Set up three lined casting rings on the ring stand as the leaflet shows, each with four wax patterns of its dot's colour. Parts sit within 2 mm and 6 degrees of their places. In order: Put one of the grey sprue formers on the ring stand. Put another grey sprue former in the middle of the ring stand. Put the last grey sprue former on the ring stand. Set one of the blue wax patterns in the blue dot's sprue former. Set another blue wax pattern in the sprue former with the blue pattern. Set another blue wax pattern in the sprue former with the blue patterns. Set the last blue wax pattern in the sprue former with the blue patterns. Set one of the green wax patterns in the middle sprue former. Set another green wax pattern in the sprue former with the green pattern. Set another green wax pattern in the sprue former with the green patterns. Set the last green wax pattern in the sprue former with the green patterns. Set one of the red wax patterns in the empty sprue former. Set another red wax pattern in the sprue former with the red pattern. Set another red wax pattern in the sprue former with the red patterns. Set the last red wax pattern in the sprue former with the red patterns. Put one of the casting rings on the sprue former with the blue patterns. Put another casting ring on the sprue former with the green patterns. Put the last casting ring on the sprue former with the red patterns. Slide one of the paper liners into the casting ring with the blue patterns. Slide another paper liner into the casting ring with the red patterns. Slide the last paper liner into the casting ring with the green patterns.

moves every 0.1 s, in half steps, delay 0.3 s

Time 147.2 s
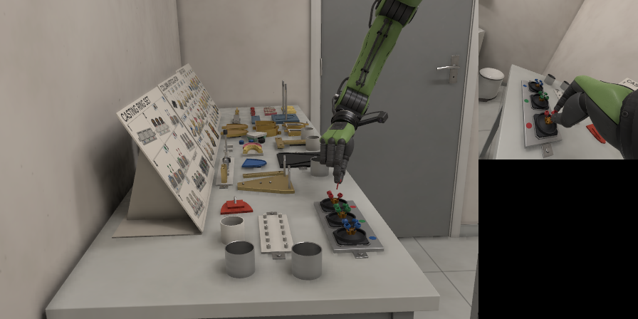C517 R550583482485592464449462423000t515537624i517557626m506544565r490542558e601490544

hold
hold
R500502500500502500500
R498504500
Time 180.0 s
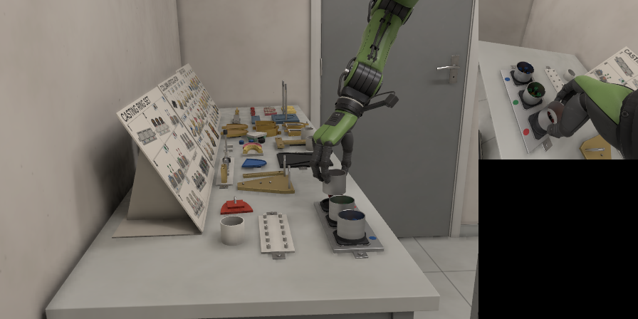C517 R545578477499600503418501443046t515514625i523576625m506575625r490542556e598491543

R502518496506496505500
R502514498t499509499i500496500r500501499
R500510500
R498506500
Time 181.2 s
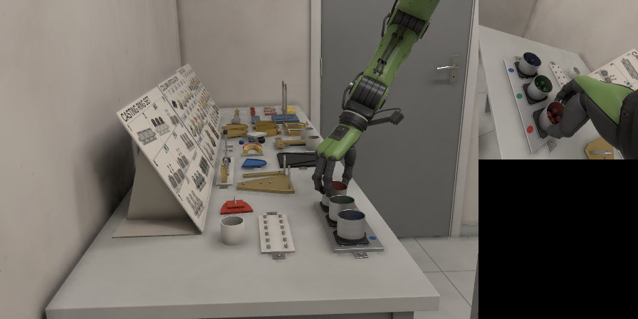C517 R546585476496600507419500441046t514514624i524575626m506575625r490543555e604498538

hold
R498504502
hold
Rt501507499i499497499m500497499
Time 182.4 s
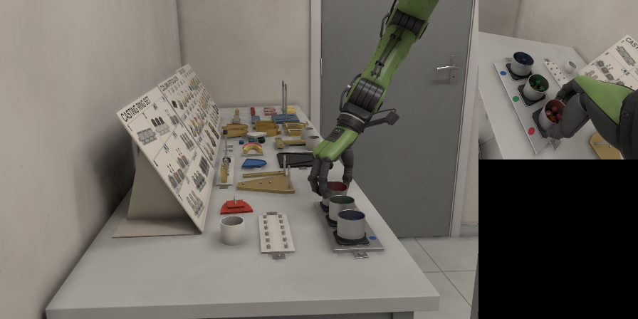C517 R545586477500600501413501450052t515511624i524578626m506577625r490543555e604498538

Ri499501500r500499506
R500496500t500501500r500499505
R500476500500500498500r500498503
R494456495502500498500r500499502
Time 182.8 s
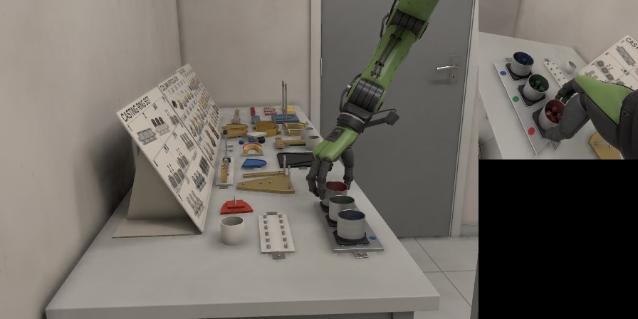C517 R545586477500600501413501450063t515507624i524586626m506585625r490542561e604498538

R468448479506500505500
R441454464507504511500
R422464454507508515500
R415476449505512515500
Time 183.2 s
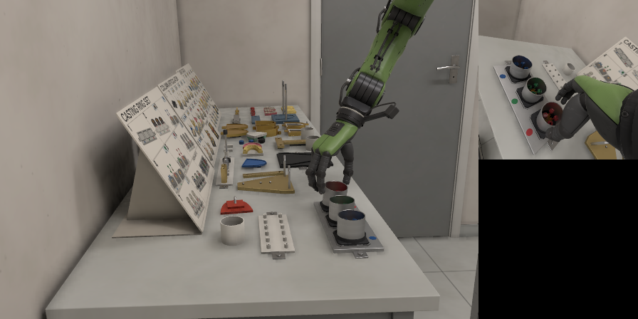C517 R544580476500600503413501450062t515508624i523586626m506585625r490540566e598494541

R411484447503516512500
R407488447503516510500
R405492446503516506500
R405494448504516504500
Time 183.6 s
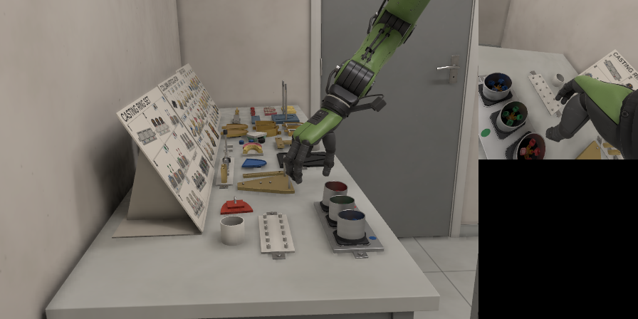C517 R527573467491599507410495456062t515508624i523586626m506585625r490540566e593505531

R403496448504516500500
R404500450502516496500
R412508453503514494500
R424518460503510492500
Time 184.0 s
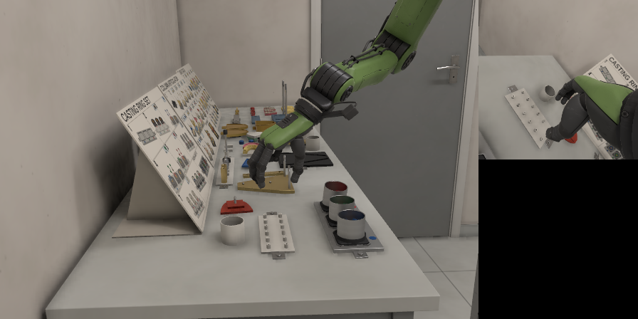C517 R507572456488599511406492467062t515508624i523586626m506585625r490540566e584518510

R448528475503506492500
R477532492501504494500
R494520499
hold
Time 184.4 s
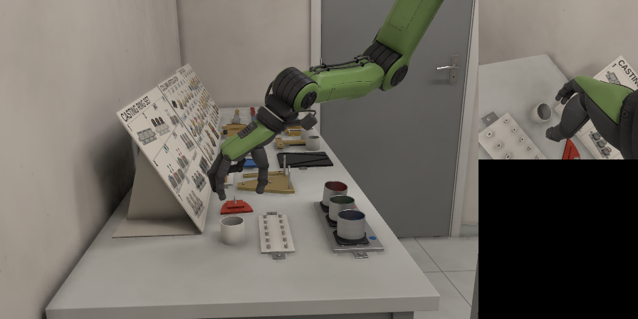C517 R490575446495599513403498476062t515508624i523586626m506585625r490540566e573521491

R500498502
hold
R500504500500498500500t500502500i500498499m500498500
R500522500500494500500t501505500i500499500r500500499
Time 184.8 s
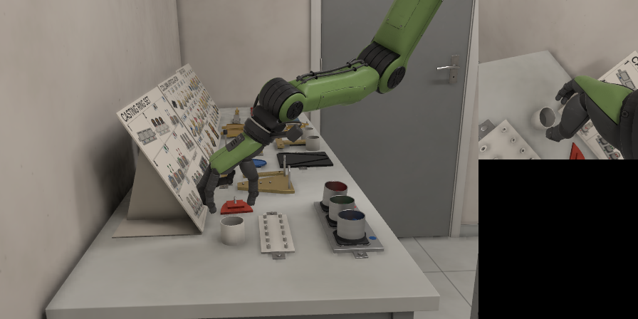C517 R489579445497599513403500477062t515508624i523586626m506585625r490540566e572521489

R500542500500492500500t500502500i500498500r499500500
R498546500500492500500r500500501
R498538500t500499500r500500501
R500522500
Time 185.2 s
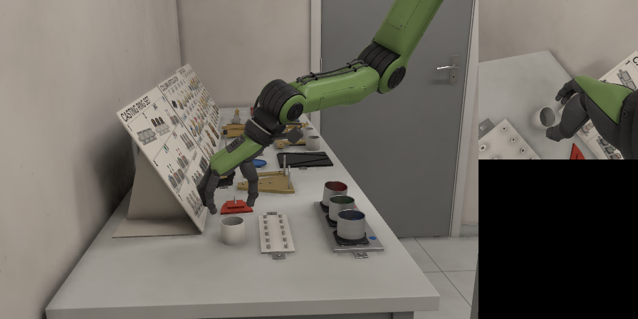C517 R489582446496599514403500474058t515511624i523584625m506583625r490540566e573522488

hold
hold
hold
hold
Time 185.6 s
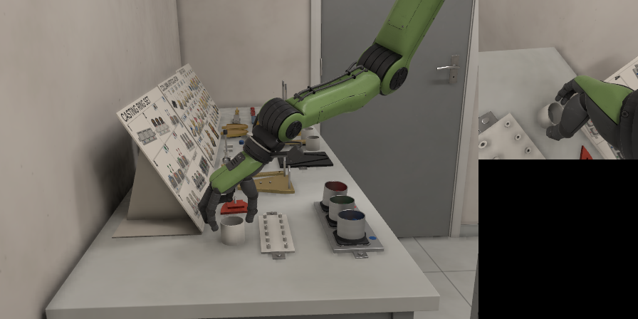C517 R488589445496599513404500472058t515510624i523583626m506583625r490540566e573522486

Rt500504500i500496500m500496500
Rt500505500i500495500m500495500
Rt500505500
Rt500504500i500495500m500495500
Rt500504500i500495500m500495500
Rt500504500i500495500
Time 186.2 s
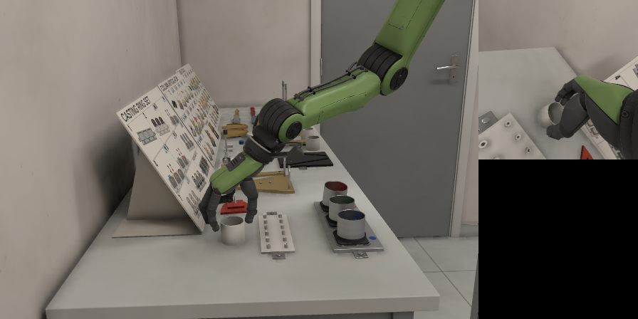C517 R488589446496599513404500472051t515514624i523580626m506579625r490540566e573522487

Rt500499500i500498500m500496500
Rt500502500m500499500
Rt500507499i500497499m500498499r500500498
Rt501509499r500500497
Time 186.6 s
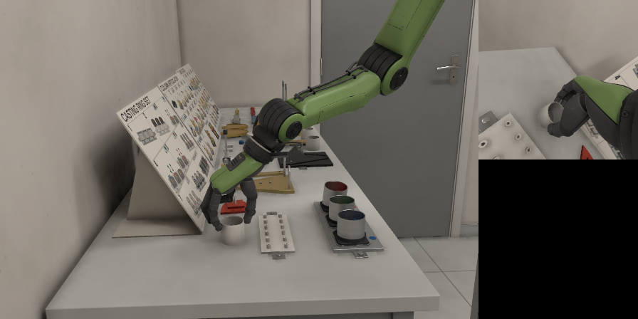C517 R488589446496599513404500472044t515515624i523575626m506574625r490540566e573522487

R500496500i500496499m500497499
R500476498500504500500r500500497
R500448498500508500500r500500497
R504422498500508502500
R514410497502506502500r500500497
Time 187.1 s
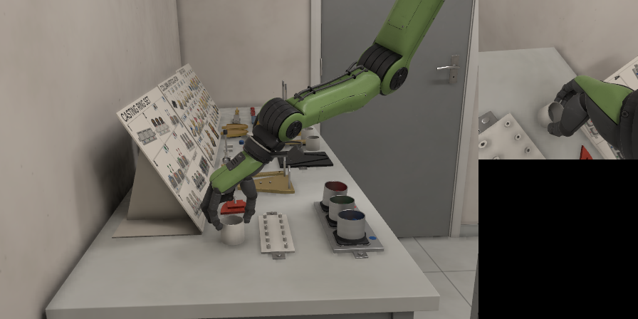C517 R488587445496599513404500473042t515517624i524575625m506574625r490540563e573522487

R547422495506492505500
R584448488506476505500
R606470486506468503500r500501498
R612482485504468502500
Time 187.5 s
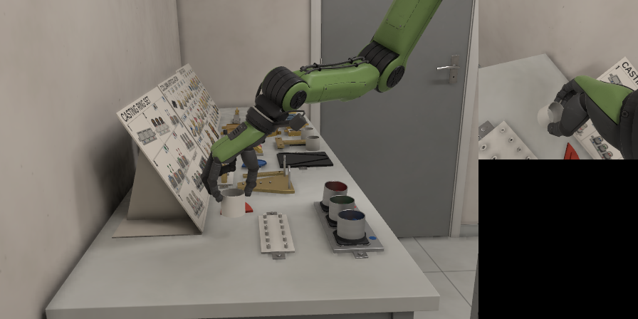C517 R490571445495599514403498476042t515517624i524575625m506574625r490540560e573521491

R612490483500468500500
R612496483500470498500r500501499
R612500483498472496500
R612506483496476496500
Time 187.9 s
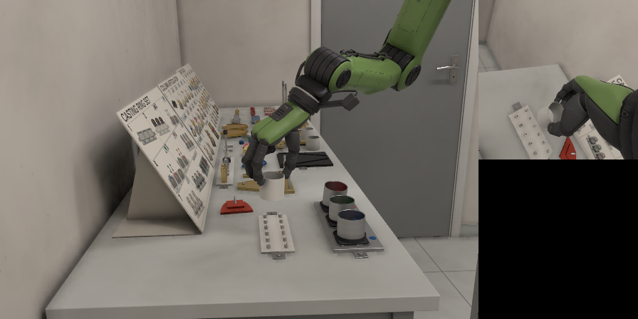C517 R515564442488598515412497453042t515517624i524575625m506574625r490541558e589522503

R606516484497478494500
R594526487497482494500
R561534490499488494500
R531536493
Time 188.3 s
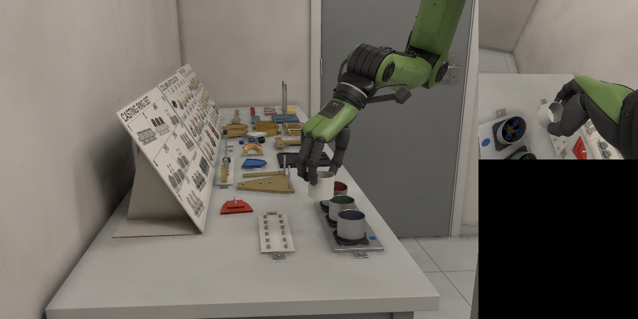C517 R537565439488599511422498437042t515517624i524575625m506574625r490542557e608523507

R511526495500498498500
hold
hold
hold
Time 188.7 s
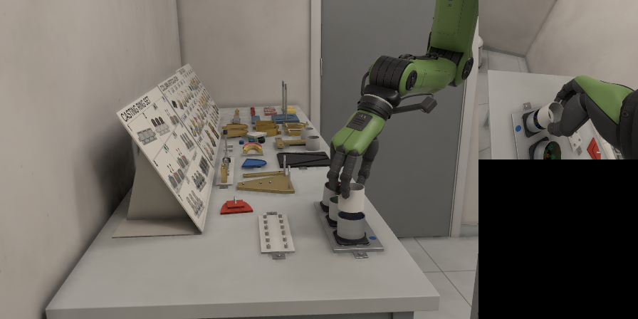C517 R546572438490599510426500433042t515517624i524575625m506574625r490542557e617523505

hold
R500502498504494502500
R500506498508486505500
R502506498509482507500
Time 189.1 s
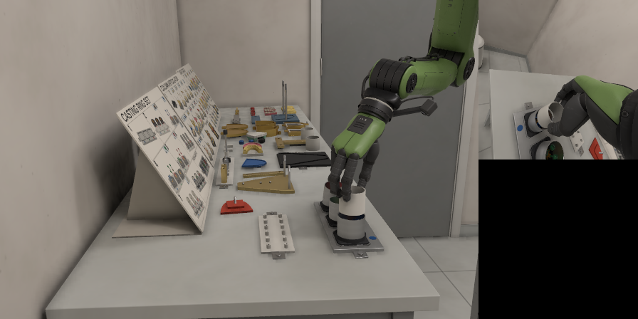C517 R546572438491599510426500433042t515517624i524575625m506574625r490542557e617523505

R502506496509484507500
R504506496506488505500
R502506496504490504500
hold
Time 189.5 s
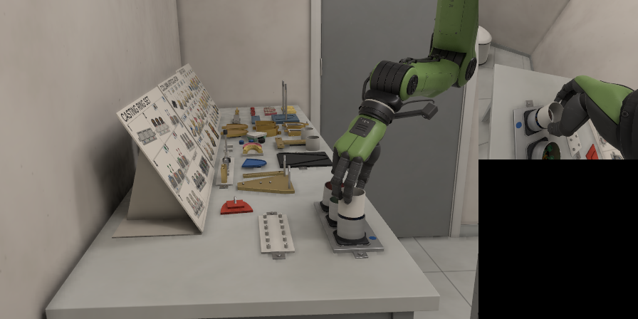C517 R546573438485598515434501425042t515517624i524575625m506574625r490542557e618523503

R500504500
R502502498
R504502496500500498500
R500502500496510496500
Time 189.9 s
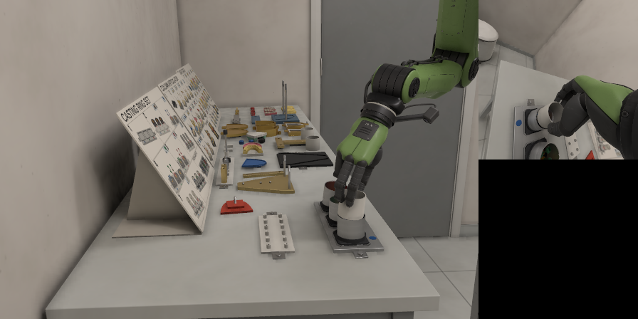C517 R546574438482597516437501422042t515517624i524575625m506574625r490542557e619523503

R496504504491520493500
R493506505491520493500
R495506506492514495500
R498504502
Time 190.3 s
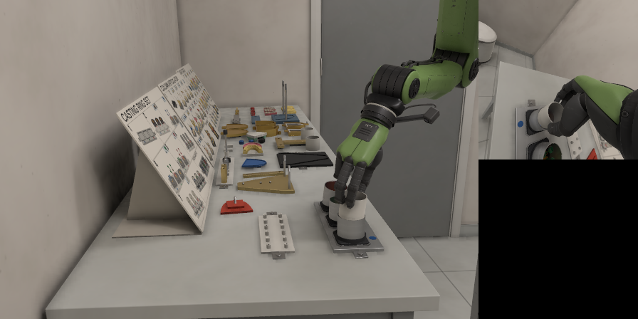C517 R546575437487598514432501426042t515517624i524575625m506574625r490542557e618523503

hold
hold
hold
R500512500
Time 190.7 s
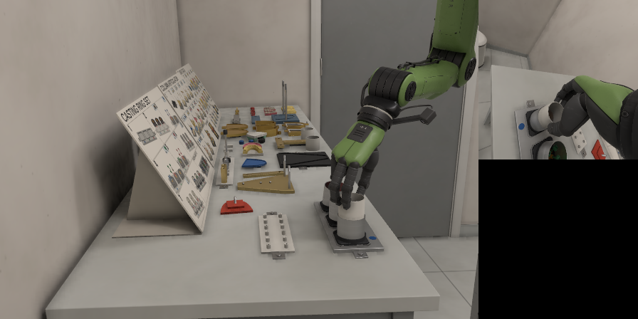C517 R546576438490599511428500431042t515517624i524575625m506574625r490542557e617523504

R500524500
R500530500
R500524500500500500500
R500514500
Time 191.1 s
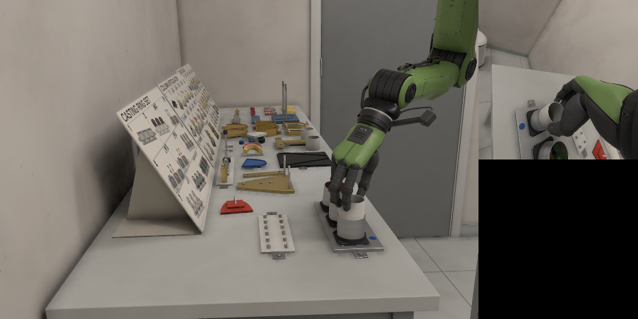C517 R546578438490599511428500431042t515517624i524575625m506574625r490542557e618523503

hold
hold
hold
Rt500504500i500498500m500499500
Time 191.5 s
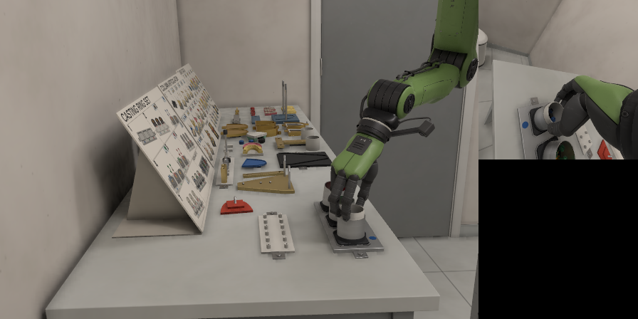C517 R546582438490599511428500430042t515517624i524575625m506574625r490542557e618523503

Rt500499500i500499500m500499500
Rt500498500i500502500m500502500
Rt500497500i500503500m500503500
Rt500497500i500505500m500505500
Rt500495500i500506500m500507500r500499502
Ri500505500r500499505
Rr500499506
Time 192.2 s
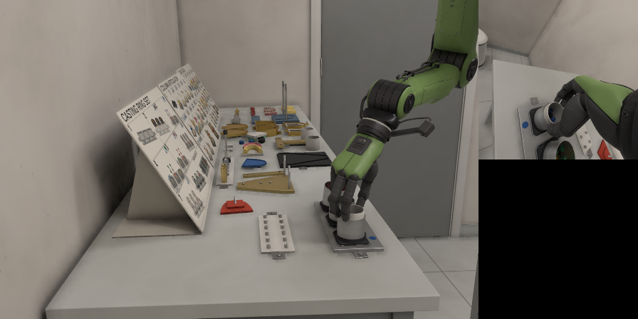C517 R546582438490599511428500430048t515514624i524578625m506577625r490542557e618523503

Rr500499506
Ri500501500
R500490500
R500472500r500500501
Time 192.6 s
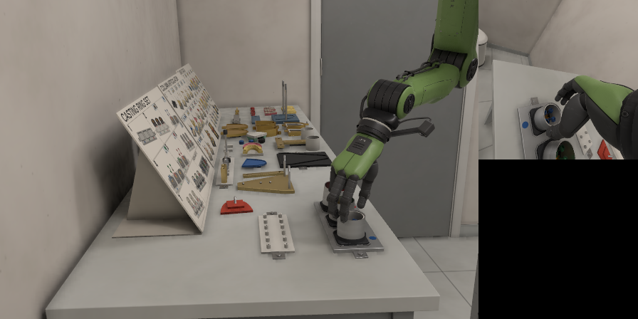C517 R546582438490599511428500430057t515510624i524583625m506583625r490540563e618523503

R502468500r500500501
Rm500501500
R500496500
hold
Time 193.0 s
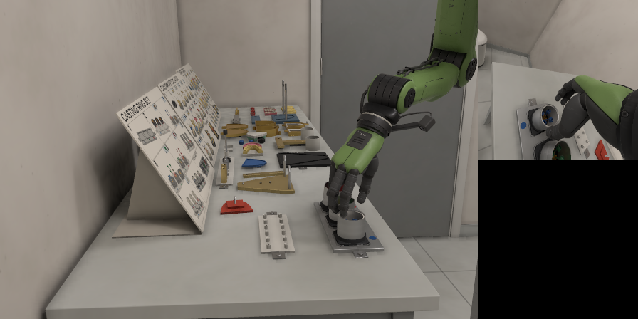C517 R546577438490599511428500431058t515510624i524583625m506583625r490540565e618523504

hold
B498500496
B491500485
B482500469
B474501453
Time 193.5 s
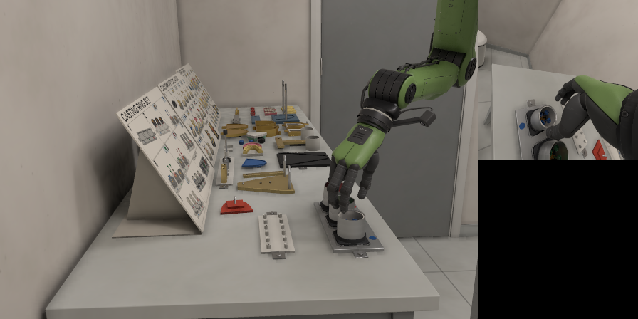C517 R546577439490599511428500431058t515510624i524583625m506584625r490540566e618523504

B467502440
R504498504 B461502432
R502498502 B458503429
B459503428
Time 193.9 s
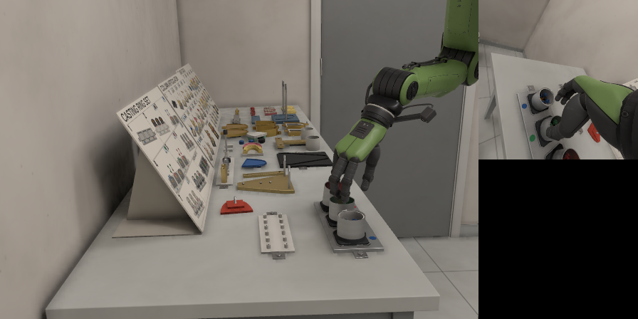C517 R553577457491599512420500440058t515510624i524583625m506584625r490540566e633523513

B461503432
B465502441
B471502451
B479501465
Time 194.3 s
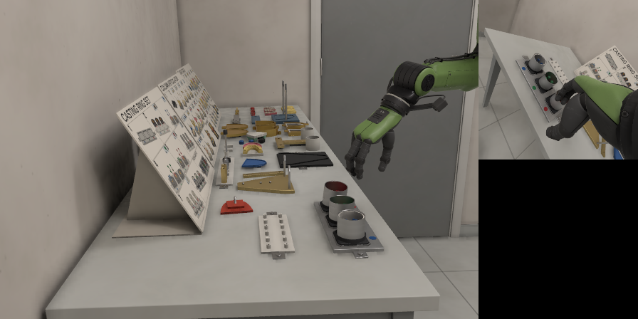C517 R569577484493599514410500456058t515510624i524583625m506584625r490540566e654523523

R495502497 B489501481
hold
R492502496
hold
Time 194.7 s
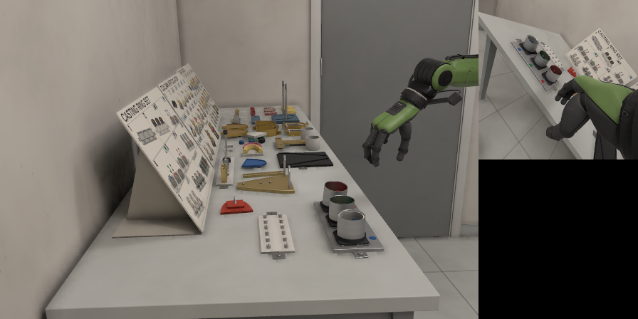C517 R584577501495599514405500469058t515510624i524583625m506584625r490540566e676523529

hold
R504498501
hold
hold
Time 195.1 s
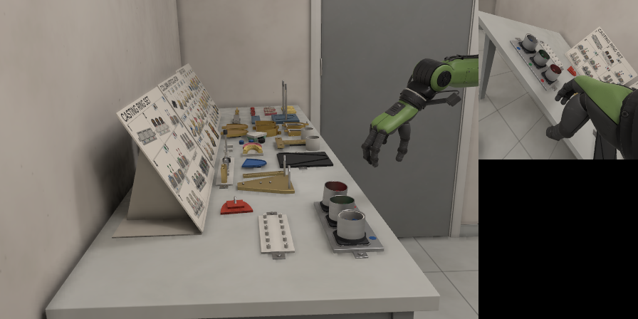C517 R582577500495599514405500469058t515510624i524583625m506584625r490540566e676523528

hold
hold
hold
R494498524504502499500 B500500500
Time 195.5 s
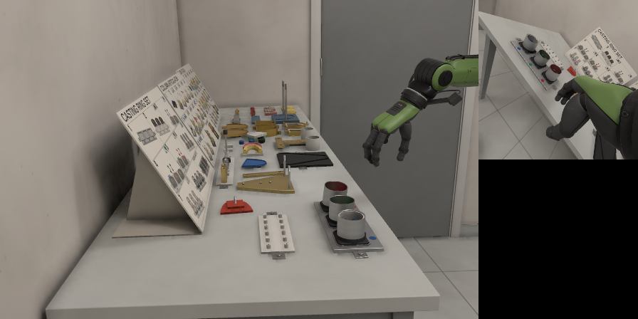C517 R583577500495599514405500469058t515510624i524583625m506584625r490540566e676523528

R486498550508506499500
R476498575512508498500
R470498594516512496500
R467494603518516496500
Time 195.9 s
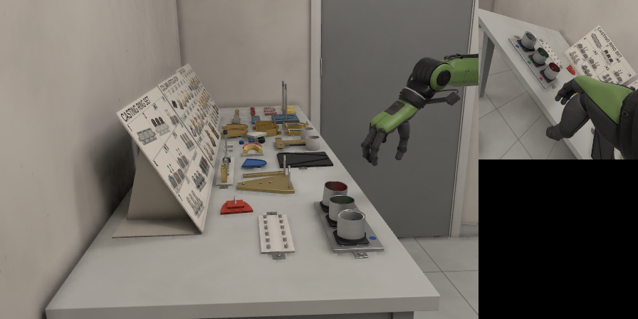C517 R581576505496598517404501471058t515510624i524583625m506584625r490540566e674522533

R468494605518518496500
R468492605520518497500
R467492608520520497500
R467492608518524498500
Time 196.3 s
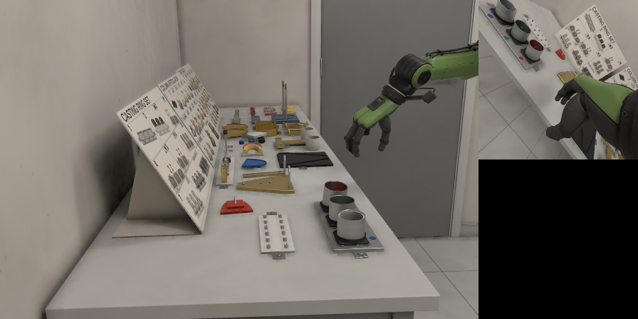C517 R576576524501596527402507480058t515510624i524583625m506584625r490540566e667518545

R467492608516526498500
R466492606517526500500
R467492608517526500500
R467492608515530501500
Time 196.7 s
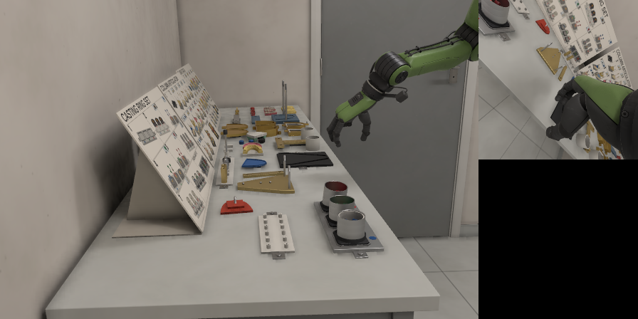C517 R569575549509591540401511500058t515510624i524583625m506584625r490540566e655511559

R467492608514532503500
R467492608510532505500
R469494609509532507500
R470498611507532508500
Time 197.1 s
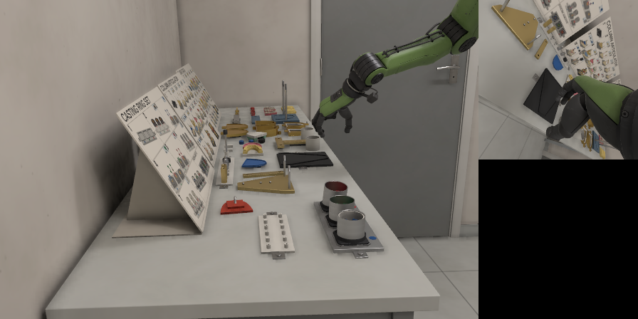C517 R562574572519587546403509522058t515510624i524583625m506584625r490540566e645506563

R470500611504532511500
R472508604499530515500
R477514594497528516500
R487524562494518513500
